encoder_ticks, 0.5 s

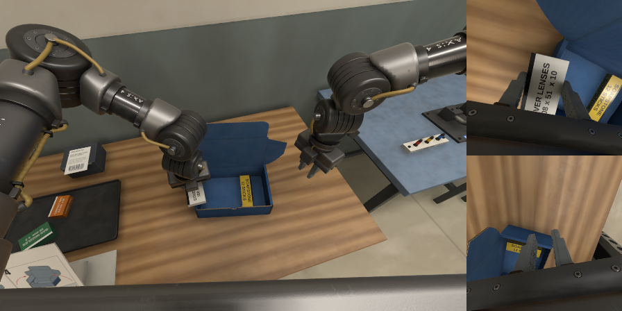R joints 110 31 -122 126 -63 2 59, 430 -225 202, 0 0 -100, -85 -53 0, 24. L joints 95 8 -121 120 -70 -22 34, 442 120 118, 25 7 -97, 25 -97 -1, 55. Torso joints 786. Base. Head -2 53. Camera 124 -2 693, 59 -2 -80, -3 -100 0
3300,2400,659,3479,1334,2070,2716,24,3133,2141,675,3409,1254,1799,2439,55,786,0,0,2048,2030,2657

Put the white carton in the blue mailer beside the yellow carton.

3299,2398,659,3477,1334,2069,2717,24,3030,2043,682,3232,1302,1766,2225,45,788,0,0,2048,2030,2656
